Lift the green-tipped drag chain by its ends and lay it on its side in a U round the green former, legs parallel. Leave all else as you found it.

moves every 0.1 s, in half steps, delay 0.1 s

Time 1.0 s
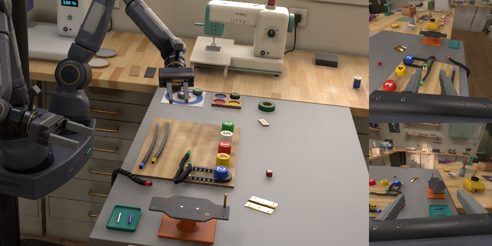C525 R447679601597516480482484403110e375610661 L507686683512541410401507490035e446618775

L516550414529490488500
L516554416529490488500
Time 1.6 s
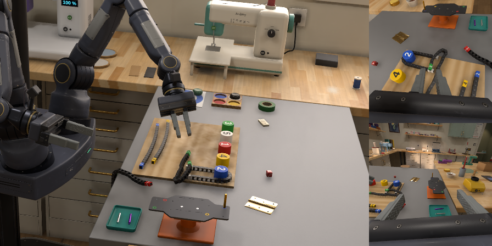C525 R447679601597516480482484403110e375610661 L512702657526564428404523485021e457620753

L507524469512496496500
L503512488
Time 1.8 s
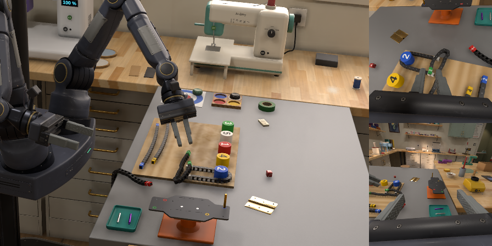C525 R447679601597516480482484403110e375610661 L513706652529567432405526485021e456620743

hold
hold
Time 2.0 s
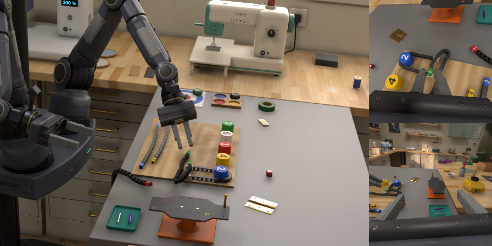C525 R447679601597516480482484403110e375610661 L513706651529568433405526485021e456620739

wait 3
L498504501
hold
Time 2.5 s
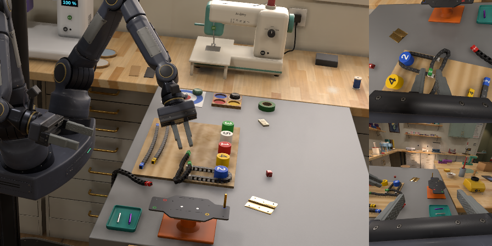C525 R447679601597516480482484403110e375610661 L513706651529568433405526485021e456620739

hold
L500504500
L505518494
